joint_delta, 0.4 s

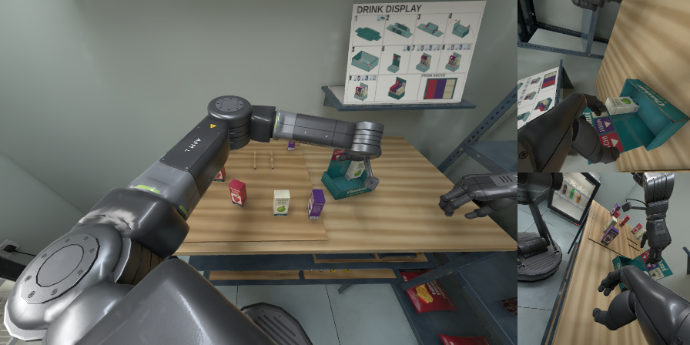R joints 85 24 -62 30 102 -103 -96, 587 -249 133, 0 -1 -100, -26 97 -1, 31, tips 15 24 124, 24 70 126, 7 70 126, -10 40 66, -22 39 60. L joints 95 19 -97 85 44 -64 22, 632 47 158, 44 45 -77, -71 71 1, 70, tips 15 -4 124, 24 -89 125, 7 -89 125, -10 -42 63, -22 -40 57. Torso joints 310. Base. Head 35 43. Camera 76 46 545, 58 41 -70, 57 -82 -2

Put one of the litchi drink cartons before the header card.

R501500500499500500499499t500500500i500500500m500500500r500500500l500500499 L514681493735479483514501t500500500i500500500m500500500r500502502l501500502 B500500500
